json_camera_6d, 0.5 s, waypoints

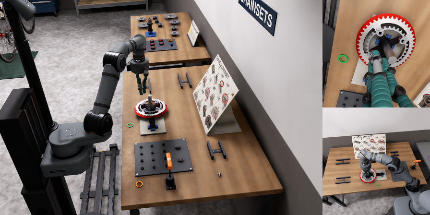R -110 -91 1766, 4 82 57, 38 -54 75, 12. Base. Camera 1070, -5 -82 -57
{"arm": {"position": [-0.110, -0.091, 1.766], "rotation": [-0.925, -0.184, 0.332, 0.377, -0.539, 0.753], "gripper": 0.012}, "base": [0.000, 0.000, 0.000]}

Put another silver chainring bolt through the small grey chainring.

{"arm": {"position": [-0.105, -0.059, 1.830], "rotation": [-0.992, -0.034, 0.125, 0.122, -0.574, 0.810], "gripper": 0.009}, "base": [0.000, 0.000, 0.000]}
